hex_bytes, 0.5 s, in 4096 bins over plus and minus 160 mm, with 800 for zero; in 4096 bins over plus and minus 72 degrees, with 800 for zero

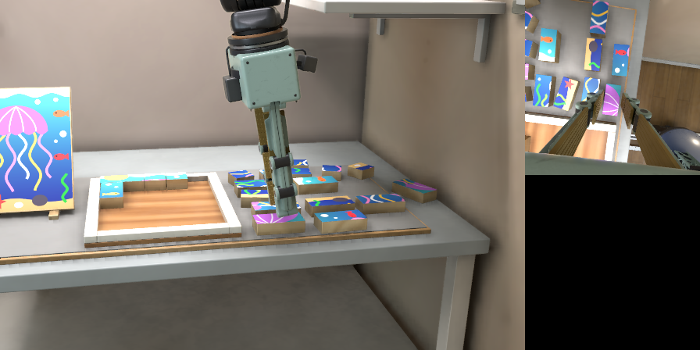R 37 353 979, 17 99 4, 21 0 -98, 44. Base. Camera 1164, 1 31 95, 100 -2 0

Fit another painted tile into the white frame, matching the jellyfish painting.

7F87FE81F800800800C0A800800800
